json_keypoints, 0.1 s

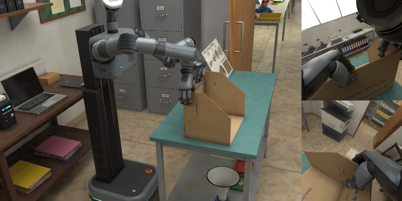R 584 -161 233, 18 12 -98, -2 -99 -13, 45, tips 17 20 123, 27 82 124, 6 81 124, -16 81 121. L 554 13 268, 12 -36 -93, -99 2 -14, 0, tips 18 -33 122, 23 -46 123, 6 -46 123, -13 -48 121. Base. Camera 1086 -1609 937, -41 81 -41, 90 43 -7
{"right": {"points": [562.8, -175.4, 350.4, 584.8, -128.5, 237.3, 583.4, -192.9, 229.0], "thumb": [17.0, 19.8, 123.0], "index": [26.7, 81.5, 124.4], "middle": [5.6, 80.9, 124.2], "ring": [-15.6, 80.7, 120.8]}, "left": {"points": [539.3, 55.8, 379.5, 544.3, 13.4, 266.9, 564.1, 13.0, 269.7], "thumb": [17.8, -33.2, 121.7], "index": [23.4, -46.3, 123.3], "middle": [5.6, -46.1, 123.4], "ring": [-12.6, -47.9, 121.4]}, "base": [0.0, 0.0, 0.000]}

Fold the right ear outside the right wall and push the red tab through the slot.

{"right": {"points": [564.5, -175.2, 384.2, 586.0, -128.8, 271.1, 585.2, -191.8, 263.0], "thumb": [17.0, 17.8, 123.0], "index": [26.7, 80.5, 124.4], "middle": [5.6, 79.9, 124.2], "ring": [-15.6, 79.7, 120.8]}, "left": {"points": [542.3, 56.0, 366.8, 546.2, 14.6, 253.8, 566.0, 14.2, 256.4], "thumb": [21.2, -63.2, 108.1], "index": [21.6, -27.8, 112.9], "middle": [5.6, -37.4, 118.5], "ring": [-12.9, -48.2, 121.4]}}
